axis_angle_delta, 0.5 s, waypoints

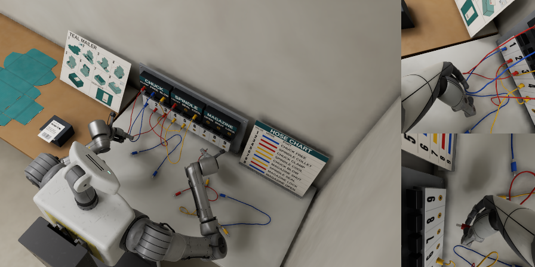R 658 -115 101, 57 73 -38, 1 -47 -88, 0, tips 18 38 122, 21 60 124, 7 48 68, -11 47 60. L 514 220 130, 48 -69 -55, -18 -69 70, 12, tips 16 -31 122, 18 -71 123, 7 -47 80, -11 -44 71. Base. Camera -201 -482 1715, 49 23 -84, 53 -84 8

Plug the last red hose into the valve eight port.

right position: 5.4 0.5 -2.8; rotation: 0.06 -0.18 -0.98 2.1; gripper: 0.0; thumb: -0.3 1.4 -0.6; index: 0.1 -1.4 -0.8; middle: 0.0 0.0 0.0; ring: 0.0 0.0 0.0
left position: 0.0 0.0 0.0; thumb: 0.0 0.0 0.0; index: -0.1 0.0 0.0; middle: 0.0 0.0 0.0; ring: 0.0 0.0 0.0
base: 0.0 0.0 0.0
